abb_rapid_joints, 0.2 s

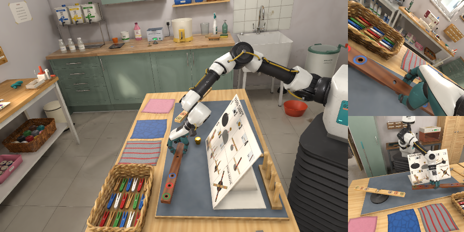R joints -34 131 78 -85 40 -105, 518 -535 85, 0 1 -100, 54 -84 0, 29, tips 15 24 124, 23 69 125, 7 69 125, -10 42 56, -22 41 52. Torso joints 277. Base. Camera 1075 78 770, -57 -64 -51, -70 71 -10
MoveAbsJ [-34.0,131.5,77.7,-85.0,40.3,-104.5], vmax, fine, tool0;
g_MoveTo 29.4;
Set_thumb [15.5,24.2,124.0];
Set_index [22.9,68.6,125.2];
Set_middle [7.0,68.5,124.8];
Set_ring [-10.3,41.7,56.4];
Set_little [-21.7,41.3,51.6];
Set_torso [276.5];
Set_base [0.0,0.0,0.0];

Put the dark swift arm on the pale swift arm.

MoveAbsJ [-30.4,132.2,78.4,-84.9,48.3,-97.8], vmax, fine, tool0;
g_MoveTo 14.5;
Set_thumb [20.2,66.3,104.9];
Set_index [20.5,45.5,117.0];
Set_middle [5.3,47.0,115.6];
Set_ring [-10.4,42.8,55.7];
Set_little [-21.4,41.8,51.1];
